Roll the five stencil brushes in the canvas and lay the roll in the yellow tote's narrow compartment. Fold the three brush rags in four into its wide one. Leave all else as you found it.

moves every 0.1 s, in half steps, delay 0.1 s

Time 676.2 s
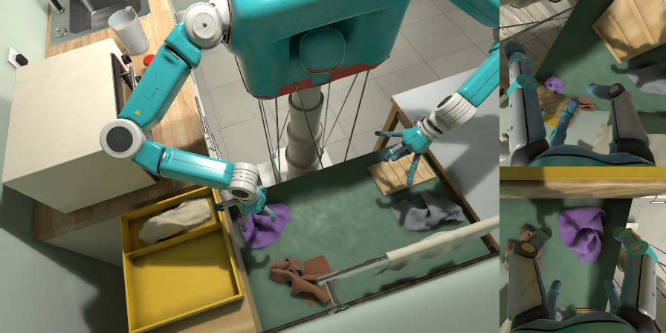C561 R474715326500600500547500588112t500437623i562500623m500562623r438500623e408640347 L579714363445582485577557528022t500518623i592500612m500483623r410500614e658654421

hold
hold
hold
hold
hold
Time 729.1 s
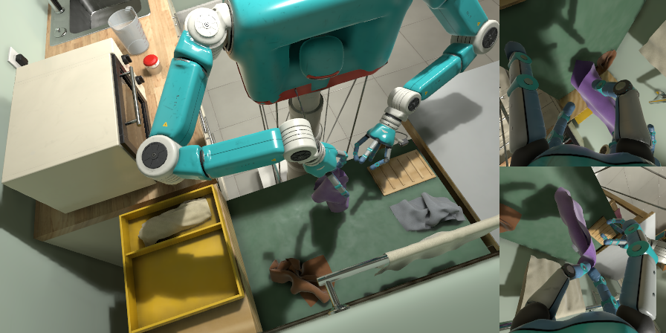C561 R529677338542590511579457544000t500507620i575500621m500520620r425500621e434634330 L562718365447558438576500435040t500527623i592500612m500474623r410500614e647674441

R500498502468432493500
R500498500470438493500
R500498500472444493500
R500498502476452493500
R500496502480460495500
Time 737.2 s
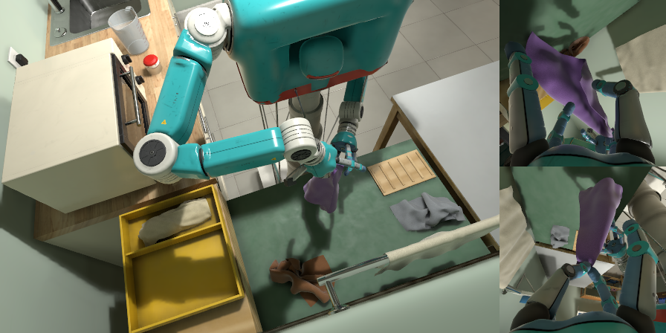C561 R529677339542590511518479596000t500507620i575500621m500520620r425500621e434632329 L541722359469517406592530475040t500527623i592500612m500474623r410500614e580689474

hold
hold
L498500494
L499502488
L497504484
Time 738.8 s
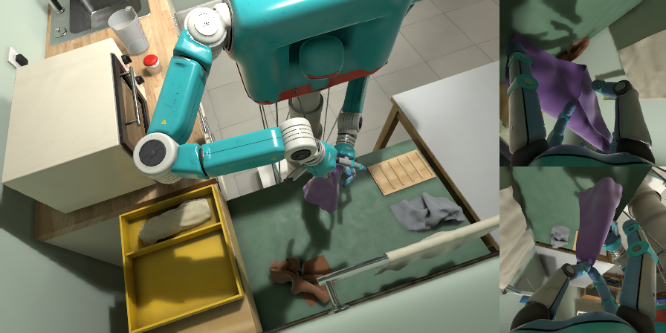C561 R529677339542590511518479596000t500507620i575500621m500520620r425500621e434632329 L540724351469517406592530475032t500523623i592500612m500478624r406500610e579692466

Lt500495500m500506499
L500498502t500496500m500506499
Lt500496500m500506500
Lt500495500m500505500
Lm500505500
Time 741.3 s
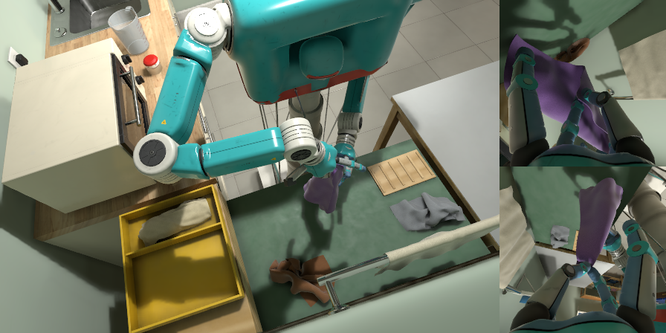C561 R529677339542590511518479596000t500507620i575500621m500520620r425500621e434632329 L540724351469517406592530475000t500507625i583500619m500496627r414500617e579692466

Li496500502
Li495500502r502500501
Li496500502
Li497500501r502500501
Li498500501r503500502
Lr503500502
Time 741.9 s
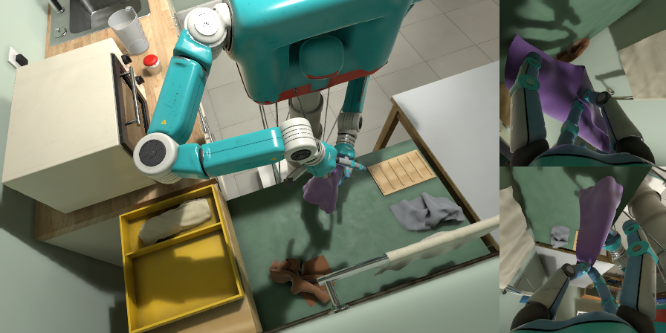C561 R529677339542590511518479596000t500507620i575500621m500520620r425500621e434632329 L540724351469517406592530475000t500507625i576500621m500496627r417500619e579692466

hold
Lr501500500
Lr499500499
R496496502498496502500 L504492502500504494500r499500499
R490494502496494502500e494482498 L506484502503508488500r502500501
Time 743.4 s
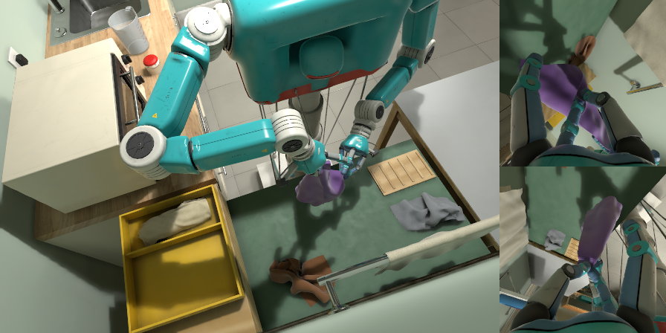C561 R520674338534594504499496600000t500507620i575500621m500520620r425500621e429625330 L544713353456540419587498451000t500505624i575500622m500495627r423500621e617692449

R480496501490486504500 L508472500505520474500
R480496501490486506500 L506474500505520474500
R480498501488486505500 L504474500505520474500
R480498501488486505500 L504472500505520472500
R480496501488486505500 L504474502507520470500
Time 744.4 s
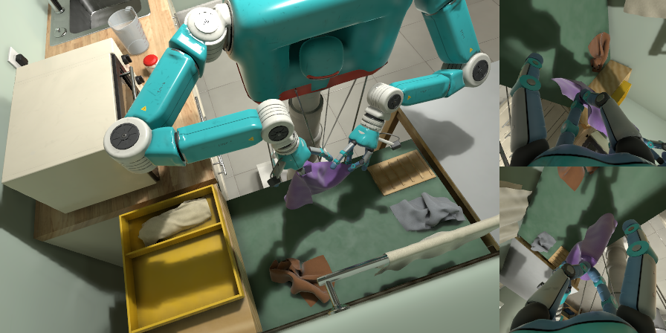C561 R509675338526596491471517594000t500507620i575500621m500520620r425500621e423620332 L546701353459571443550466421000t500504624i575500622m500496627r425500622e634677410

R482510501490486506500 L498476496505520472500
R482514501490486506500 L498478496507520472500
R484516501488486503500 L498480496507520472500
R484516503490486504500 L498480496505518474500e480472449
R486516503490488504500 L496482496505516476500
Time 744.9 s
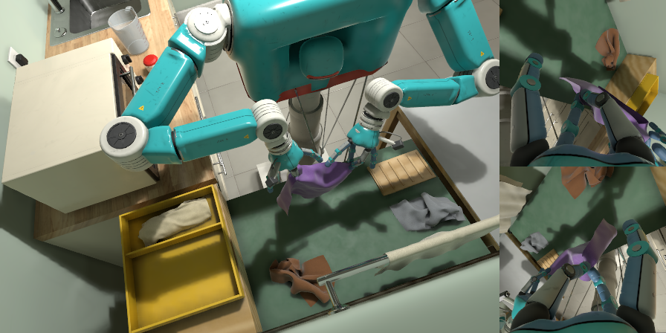C561 R504679337524596485458524587000t500507620i575500621m500520620r425500621e421621333 L546697353470584454524460411000t500504624i575500622m500496627r425500622e631668393

R486518501490488504500 L496484496505516478500
R486518501490488504500 L496484494505516478500
R488518501492490504500 L496484494505514478500
R490518502492490504500 L496486496505514480500
R490518502492490504500 L496488498505514480500
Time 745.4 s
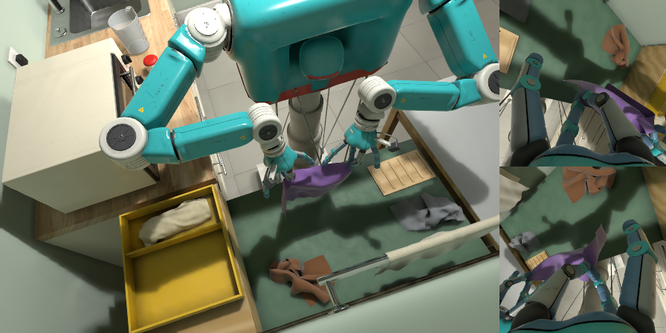C561 R501685337522595478447531579000t500507620i575500621m500520620r425500621e419624335 L545693351483591462500462408000t500504624i575500622m500496627r425500622e625660382

R490518504492492504500 L496488498503512482500
R490516504492492502500 L494488496503512484500
R490516504494490502500 L494490496503512484500
R492516502494492504500 L494490496503512484500
R494510502496496502500 L498492498503508488500
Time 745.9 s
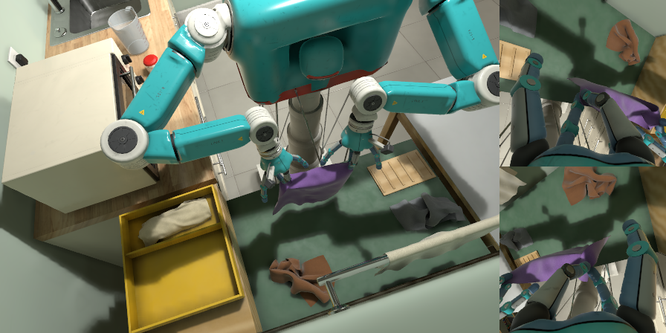C561 R498690337522594474440534573000t500507620i575500621m500520620r425500621e417626336 L544691350493594466485465407000t500504624i575500622m500496627r425500622e619653374

hold
hold
hold
hold
hold
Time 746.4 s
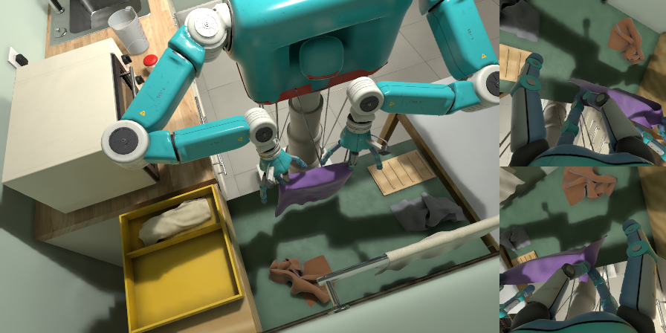C561 R498691337522594474440534572000t500507620i575500621m500520620r425500621e417627336 L544691350494594467483466407000t500504624i575500622m500496627r425500622e619653374

hold
hold
hold
hold
hold
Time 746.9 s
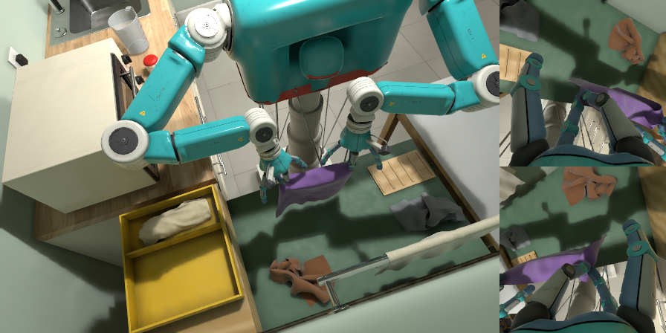C561 R498691337522594474440534572000t500507620i575500621m500520620r425500621e417627336 L544691350494594467483466407000t500504624i575500622m500496627r425500622e619653374

hold
hold
hold
hold
hold
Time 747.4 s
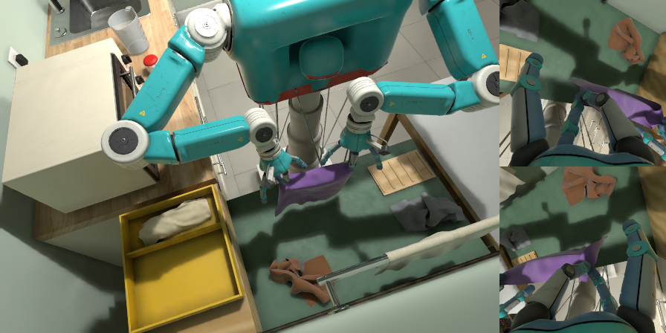C561 R498691337522594474440534572000t500507620i575500621m500520620r425500621e417627336 L544691350494594467483466407000t500504624i575500622m500496627r425500622e619653374

hold
hold
hold
hold
hold
R500496498502508500500 L500496500
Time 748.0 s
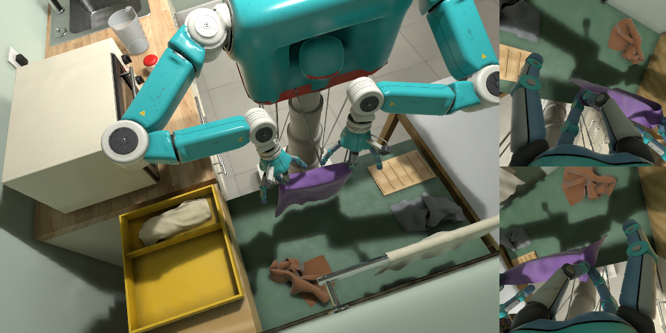C561 R498691337522594474440534572000t500507620i575500621m500520620r425500621e417627336 L544691350494594467483466407000t500504624i575500622m500496627r425500622e619653374

R502496496504516498500 L500496498502498500500
R502496496504520498500 L502496496
R500496498504520498500 L502496496502498500500
R502496498506520496500 L502496496502498500500
R502496496506522496500 L502494496502498500500
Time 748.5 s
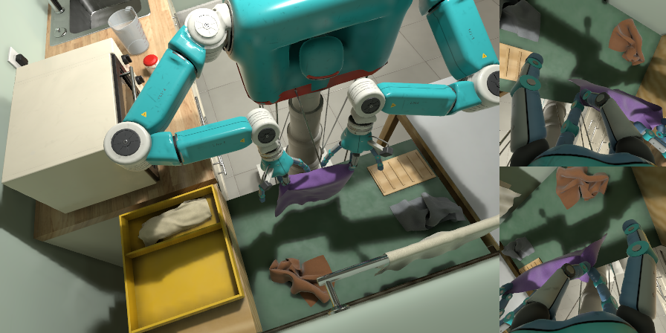C561 R498690336519595475455532583000t500507620i575500621m500520620r425500621e418628336 L545691349495595468485468406000t500504624i575500622m500496627r425500622e619652373

R500496496506522498500 L502494496502498500500
R502494496506522498500 L502496498502498500500
R502494496506522496500 L502496498502496500500
R502496496506524496500 L502496496502496500500
R502496496506526498500 L500496496502498500500
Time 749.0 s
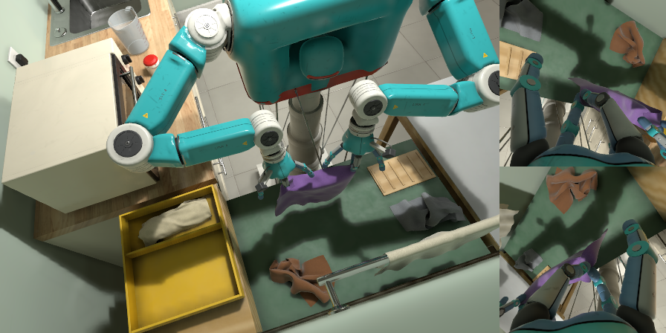C561 R499690335517596476475527593000t500507620i575500621m500520620r425500621e419629335 L546690347495595470488470405000t500504624i575500622m500496627r425500622e619652373

R502496496506526498500 L502494496504498500500
R502494496506526496500 L502494496
R500496496506528496500 L502496496502496498500
R502496496508530496500 L502496494502496498500
R502496494508530496500 L502494494504496500500
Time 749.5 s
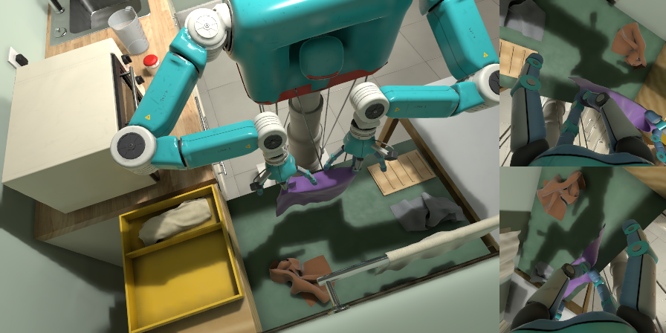C561 R499689333513597479502521598000t500507620i575500621m500520620r425500621e421631335 L546689346497596473490472404000t500504624i575500622m500496627r425500622e618651373

R502496494508530496500 L504496494
R502494494508532496500 L502496496502496500500
R502494494508534496500 L502494494504496500500
R502496494508534496500 L502496494504496500500
R502496494508534496500 L502496494504496500500
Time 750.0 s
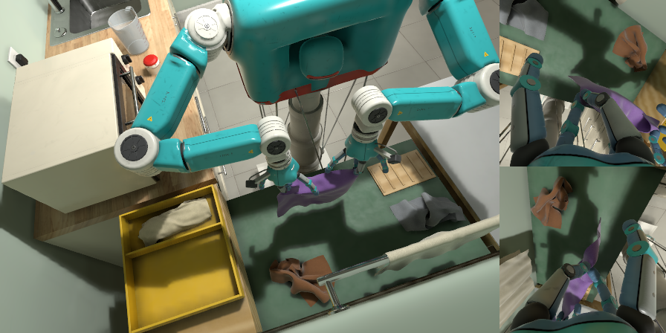C561 R500689331511598483533513594000t500507620i575500621m500520620r425500621e422632334 L547689344497597476494476403000t500504624i575500622m500496627r425500622e618650372

R502496494508534494500 L502496496504496500500
R502496494510536494500 L502496494
R502498494510536496500 L502496494502496500500
R504498494508536496500 L504498494504496500500
R504496494506536496500 L504498494504496498500
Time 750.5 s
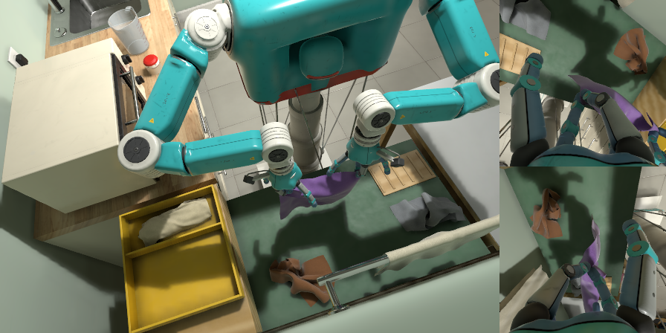C561 R501689329510599488563503578000t500507620i575500621m500520620r425500621e423635334 L548689342498598479497479402000t500504624i575500622m500496627r425500622e618650372

R502496494506536498500 L502496494504496498500
R502498494506536500500 L502496494504496500500e500492496
R502498494504536500500 L502498494504496500500e502486494
R502498494504536500500 L502498494504496500500e502484494
R502498496504536500500 L502496494504496500500e502490496
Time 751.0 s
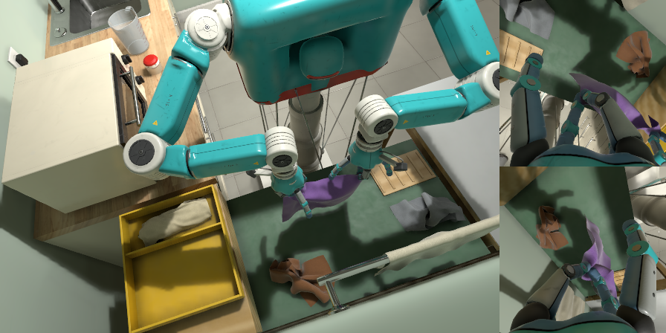C561 R502689327507599490586499551000t500507620i575500621m500520620r425500621e426637334 L549689340499599483501483401000t500504624i575500622m500496627r425500622e617647370

R502498496504536500500 L502498496504496500500e500496498
R504496494504534500500 L502498496502496500500
R504496494504532500500 L502496494502496500500
R502498496504532500500 L502496494504496500500
R502498496504532500500 L502498496504496500500
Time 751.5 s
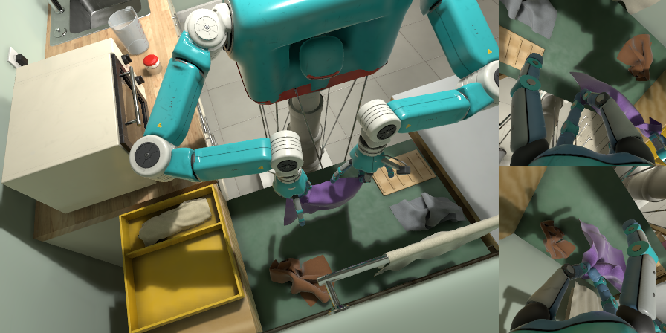C561 R502689325503600492598498521000t500507620i575500621m500520620r425500621e428639333 L550689338500599486504486401000t500504624i575500622m500496627r425500622e617646370

R502498496504530500500 L502498496
R502498496504528500500 L502498496502498500500
R502498496504528500500 L502498496502496500500
R500498496502528500500 L500498496502496500500
R500496496502526500500 L500498498504498500500
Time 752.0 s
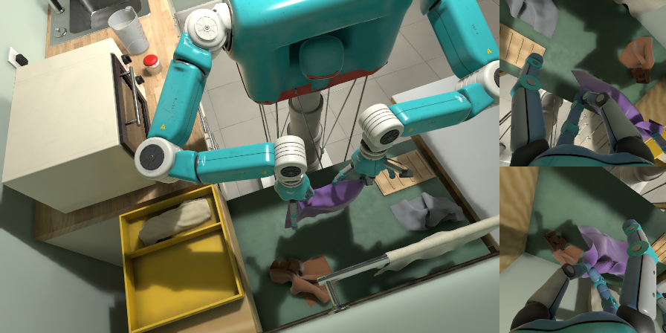C561 R503689324501600495600498492000t500507620i575500621m500520620r425500621e430640333 L550689336500599488508488401000t500504624i575500622m500496627r425500622e617646370

R502496496504526500500 L502496498504498500500
R502498498504524500500 L502496498502498500500
R502498498502522500500 L502498496502498500500
R502498498502522500500 L500498496502496500500
R500498498502522500500 L500498498
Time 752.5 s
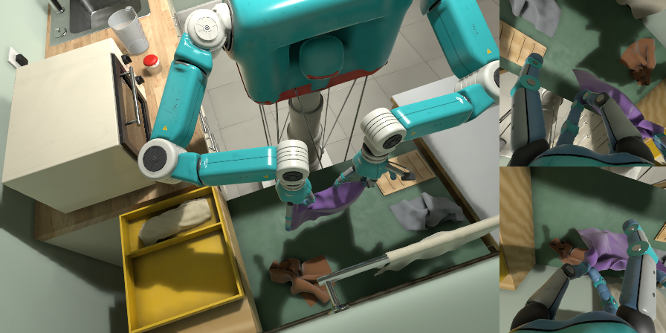C561 R504689323500600498595499470000t500507620i575500621m500520620r425500621e432642333 L551689335500600491510491401000t500504624i575500622m500496627r425500622e616646369

R500498498502522500500 L500498498502498500500
R502498498502522500500 L502498498
R502498498502520500500 L502498498502498500500
R502498498502518500500
R500498498502512500500 L500498500502498500500
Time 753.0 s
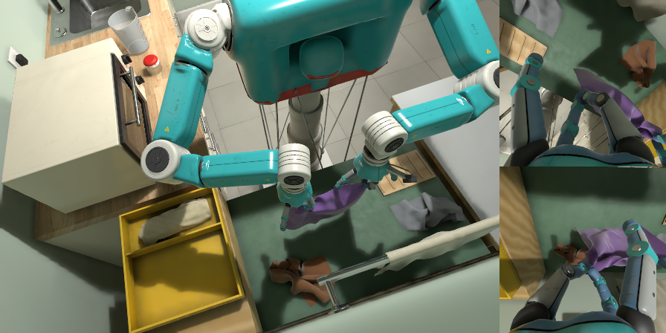C561 R504689322500600500587500451000t500507620i575500621m500520620r425500621e433643333 L551689334501600493511493401000t500504624i575500622m500496627r425500622e616646369

hold
hold
hold
hold
hold
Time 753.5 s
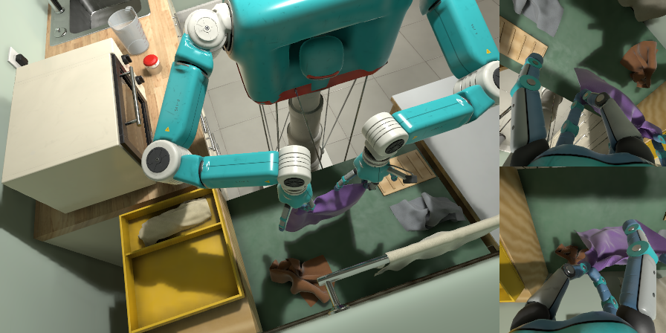C561 R504689321500600500586500450000t500507620i575500621m500520620r425500621e433643333 L551689334501600494512494401000t500504624i575500622m500496627r425500622e616646369

hold
hold
hold
R498504506 L500502508
R494510510 L501508512
R491512512 L501510516
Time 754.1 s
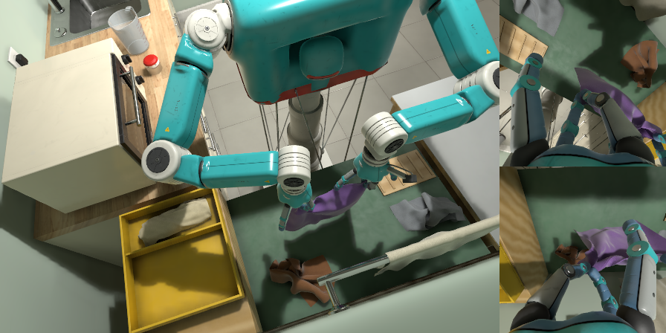C561 R503691322500600500587500450000t500507620i575500621m500520620r425500621e432644334 L551690335501600494512494401000t500504624i575500622m500496627r425500622e616646369

R491512512 L501512518
R491514516 L499514520
R491516522 L497514524
R491516528 L495514530
R489516532 L492514534
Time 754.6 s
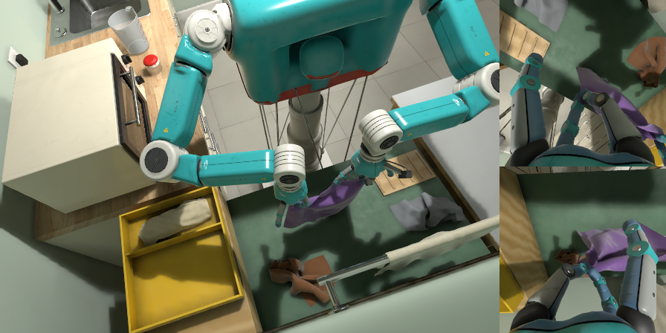C561 R501695327500600500587500450000t500507620i575500621m500520620r425500621e430646336 L551695341500600493512493401000t500504624i575500622m500496627r425500622e617650372

R488518538 L492518538
R488522540 L490520538
R488528540 L488526540
R490532538 L488532540
R490536538 L490538538
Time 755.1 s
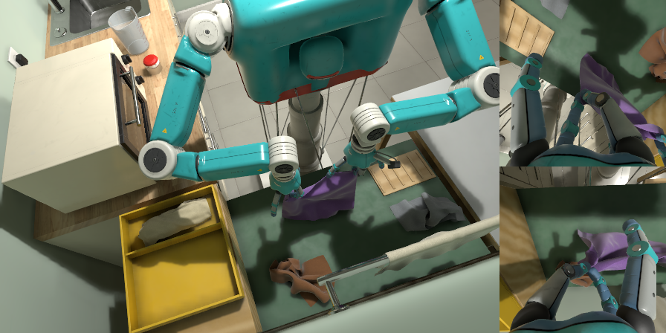C561 R498703337500600500586500450000t500507620i575500621m500520620r425500621e426652340 L548702351500600493512493401000t500504624i575500622m500496627r425500622e617656375

R490540538 L490540536
R492540534 L490540534
R493538530 L493538530
R493536526 L495536526500500498500
R495534522 L495534522
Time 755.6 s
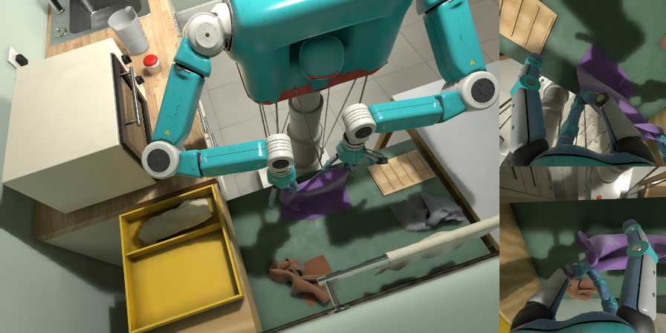C561 R496714346500600500587500450000t500507620i575500621m500520620r425500621e424658345 L546713360501600493512493401000t500504624i575500622m500496627r425500622e616662379

R495530518 L495532518
R495528516 L495530516
R495528514 L497528516
R495526514 L497524514
R498514508 L498514508
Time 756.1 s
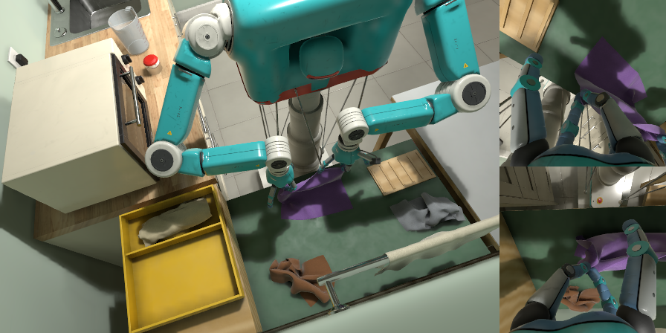C561 R495723350500600500587500450000t500507620i575500621m500520620r425500621e423662349 L545722364501600494512494401000t500504624i575500622m500496627r425500622e616666382

hold
R500498502
hold
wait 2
R502504490 L502504492e502506506
R503512480 L507512482
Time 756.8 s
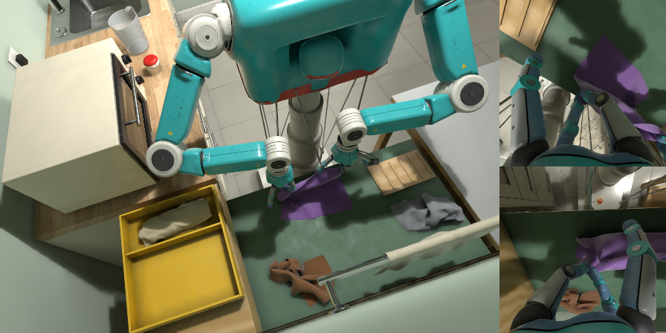C561 R495724350500600500587500450000t500507620i575500621m500520620r425500621e423663349 L545723364501600494512493401000t500504624i575500622m500496627r425500622e615667383

R505516476 L507518478
R505518476 L507522476
R505522472 L507524474
R505526470 L509526472
R505530468 L509532468
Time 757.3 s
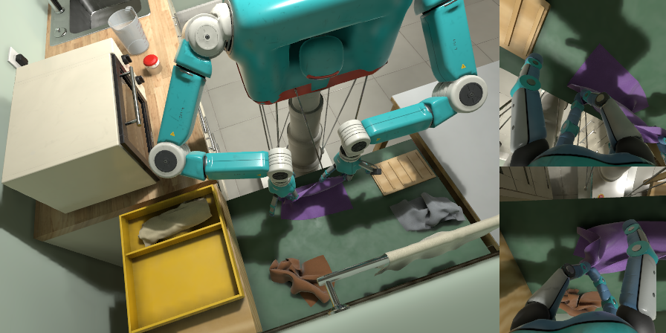C561 R496730343500600501587500450000t500507620i575500621m500520620r425500621e426664349 L547729357501600494512494401000t500504624i575500622m500496627r425500622e615667383

R507532468 L507536468
R505532470 L507534470
R505532474 L507532472
R505528478 L505530476
R503522482 L505524480
